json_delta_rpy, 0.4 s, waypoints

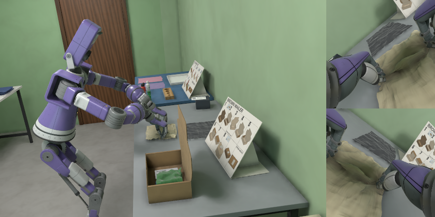R 551 -56 16, 1 0 -100, 100 -9 1, 0, tips 15 44 125, 21 50 125, 7 46 125, -13 47 122. L 565 117 16, 1 0 -100, -100 9 -1, 0, tips 16 -38 125, 21 -51 126, 6 -48 126, -12 -47 122. Base. Camera 492 -1744 779, 5 94 -33, 99 -8 -9

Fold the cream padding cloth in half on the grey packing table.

{"right": {"position": {"x": 0.5, "y": -0.4, "z": 13.6}, "thumb": {"thumb_x": 3.6, "thumb_y": 31.7, "thumb_z": -16.2}, "index": {"index_x": -1.6, "index_y": -19.7, "index_z": -9.2}, "middle": {"middle_x": -2.2, "middle_y": -9.1, "middle_z": -5.2}, "ring": {"ring_x": 0.0, "ring_y": 0.7, "ring_z": 0.0}}, "left": {"position": {"x": 0.0, "y": 0.8, "z": 12.4}, "rotation": {"roll": 0.0, "pitch": 0.1, "yaw": 0.0}, "thumb": {"thumb_x": 2.3, "thumb_y": -34.5, "thumb_z": -16.7}, "index": {"index_x": -2.6, "index_y": 19.0, "index_z": -9.1}, "middle": {"middle_x": -1.0, "middle_y": 10.3, "middle_z": -5.7}, "ring": {"ring_x": 0.0, "ring_y": 0.1, "ring_z": 0.0}}, "base": {"forward": 0.0, "left": -0.2, "turn_left": 0.0}}
